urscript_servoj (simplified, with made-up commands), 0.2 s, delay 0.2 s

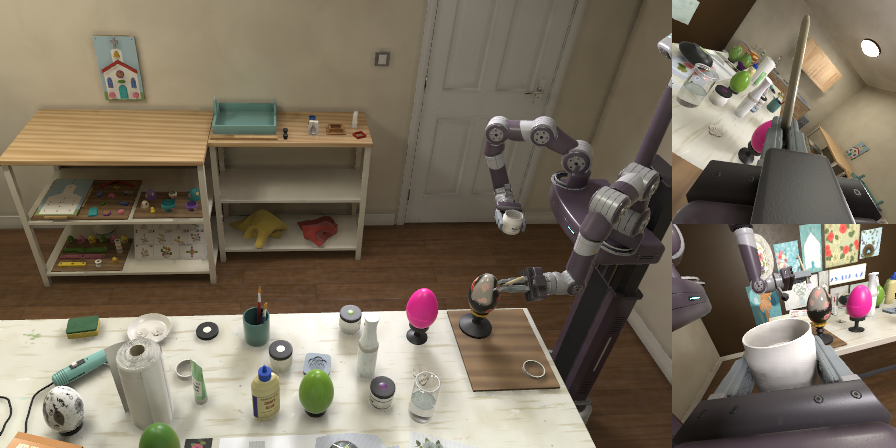R joints 27 64 25 115 -106 -81 157, 295 -72 197, 16 99 -3, 99 -16 1, 73. L joints 36 19 65 94 -33 -89 35, 491 355 293, 100 6 2, 4 -83 56, 11. Torso joints 904. Base. Camera 1141 1535 1407, -9 -80 -59, -100 7 5
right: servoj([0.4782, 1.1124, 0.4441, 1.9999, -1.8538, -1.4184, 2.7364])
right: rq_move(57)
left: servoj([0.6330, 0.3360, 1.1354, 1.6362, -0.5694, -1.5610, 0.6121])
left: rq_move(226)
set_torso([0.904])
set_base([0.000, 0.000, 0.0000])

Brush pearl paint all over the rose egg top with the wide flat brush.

right: servoj([0.4784, 1.1123, 0.4449, 2.0008, -1.8549, -1.4183, 2.7340])
right: rq_move(83)
left: servoj([0.6017, 0.5446, 1.2083, 1.4763, -0.4475, -1.6641, 0.5064])
left: rq_move(255)
